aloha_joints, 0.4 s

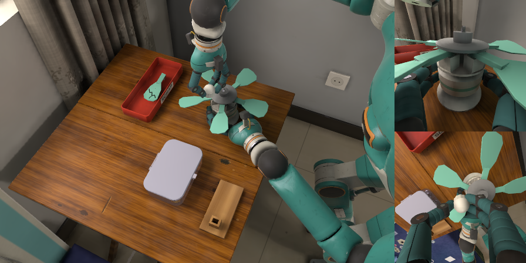R joints 110 62 -61 107 91 -96 -152, 514 -138 787, 2 1 -100, -74 -67 -2, 18, tips 0 -17 144, 12 16 146, -12 19 147. L joints 40 6 -33 105 -150 28 -113, 474 -169 678, 54 -83 -13, -84 -55 0, 68, tips 0 43 145, 12 -42 147, -12 -42 146. Torso joints 282. Base. Camera 460 447 1451, 9 -56 -82, -99 -9 -4
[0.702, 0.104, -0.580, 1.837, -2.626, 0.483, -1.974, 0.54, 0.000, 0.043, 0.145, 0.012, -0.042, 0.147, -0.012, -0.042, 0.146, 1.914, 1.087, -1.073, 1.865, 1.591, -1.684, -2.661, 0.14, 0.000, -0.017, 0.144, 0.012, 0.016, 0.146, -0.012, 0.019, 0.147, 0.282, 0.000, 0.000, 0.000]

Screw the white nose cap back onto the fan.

[0.702, 0.103, -0.580, 1.837, -2.627, 0.484, -1.973, 0.42, 0.000, 0.007, 0.135, 0.012, -0.011, 0.140, -0.012, -0.011, 0.140, 1.839, 1.219, -1.037, 2.038, 1.618, -1.660, -2.856, 0.02, 0.000, 0.009, 0.131, 0.012, -0.006, 0.136, -0.012, -0.005, 0.137, 0.282, 0.000, 0.000, 0.000]
